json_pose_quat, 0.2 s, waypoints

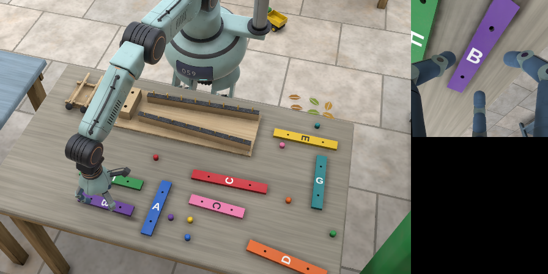R 665 -118 51, 0 0 -100, 100 -4 0, 68, tips 0 -42 147, 36 21 146, -36 21 146. Base. Camera 1215 357 1235, -58 -16 -80, -26 97 0
{"arm": {"position": [0.665, -0.118, 0.051], "rotation": [0.001, 0.720, 0.694, -0.002], "gripper": 0.068, "thumb": [0.000, -0.042, 0.147], "index": [0.036, 0.021, 0.146], "middle": [-0.036, 0.021, 0.146]}, "base": [0.000, 0.000, 0.000]}

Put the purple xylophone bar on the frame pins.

{"arm": {"position": [0.666, -0.118, 0.018], "rotation": [0.002, 0.720, 0.694, -0.001], "gripper": 0.061, "thumb": [0.000, -0.036, 0.147], "index": [0.031, 0.018, 0.146], "middle": [-0.031, 0.018, 0.146]}}
